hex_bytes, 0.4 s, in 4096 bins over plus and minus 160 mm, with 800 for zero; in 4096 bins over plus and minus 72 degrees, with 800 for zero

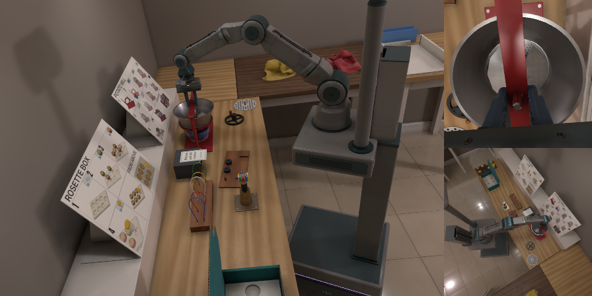R -245 798 1511, 1 100 1, -100 1 -1, 26. Base. Camera 995, -7 58 81, 99 13 0

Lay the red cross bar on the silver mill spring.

804800846800800800FF2800800800
